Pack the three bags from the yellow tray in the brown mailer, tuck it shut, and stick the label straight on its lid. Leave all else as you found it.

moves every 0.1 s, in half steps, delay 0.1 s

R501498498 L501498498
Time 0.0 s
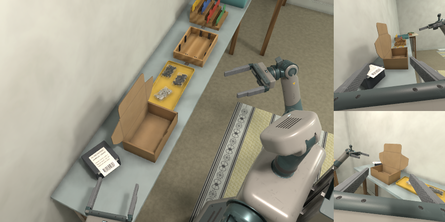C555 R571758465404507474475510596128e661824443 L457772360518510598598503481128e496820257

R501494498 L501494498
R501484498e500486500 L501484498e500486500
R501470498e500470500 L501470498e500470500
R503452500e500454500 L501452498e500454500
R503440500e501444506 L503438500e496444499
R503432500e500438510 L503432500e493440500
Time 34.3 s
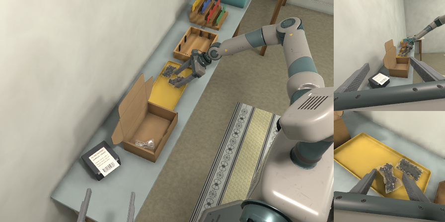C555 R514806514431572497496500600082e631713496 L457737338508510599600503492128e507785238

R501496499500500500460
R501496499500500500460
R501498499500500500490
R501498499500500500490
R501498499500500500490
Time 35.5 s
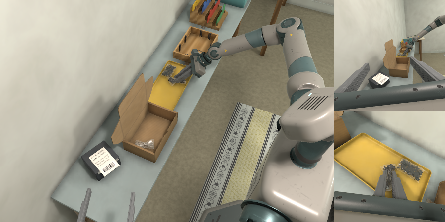C555 R514806514431572497496500600015e631713496 L457737338508510599600503492128e507785238

R501494499
R501494499500500500497
R501488499500500500500
R506468500500500500497
R513442498
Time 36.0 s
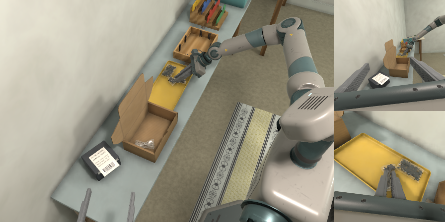C555 R514806514431572497496500600011e631713496 L457737338508510599600503492128e507785238

R515414489500502500497
R513402474
R492408442500504497500
R473424412500508494500
R458440388500510494500e469472508
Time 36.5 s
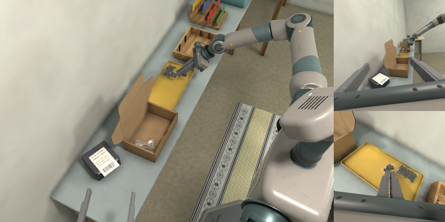C555 R516792512431572498497500600005e638707496 L457737338508510599600503492128e507785238

R449452377500512494507
R445460372498514493500
R445464369498514493500
R444468367498514493500
R444476367500514494500e387502507
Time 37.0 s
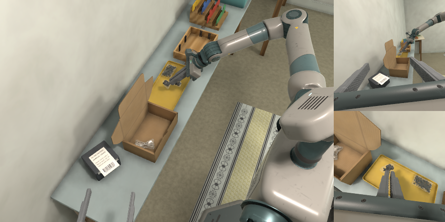C555 R506781487435576503505500600006e630703497 L457737338508510599600503492128e507785238

R442484366500514494500e374504503
R442488366500514494500e361504497
R444494365498512493500e350510488
R444500365498512493500e339508477
R445506366498512493500 Le499500501
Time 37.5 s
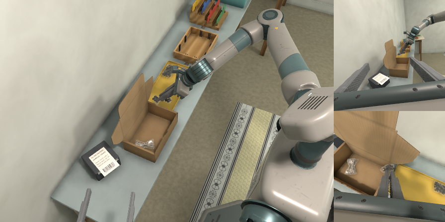C555 R495778463439579509514500599006e605704498 L457737338508510599600503492128e507785238

R448506371500514494500
R455504391500512494500
R468504413
R480502447500504497500
hold
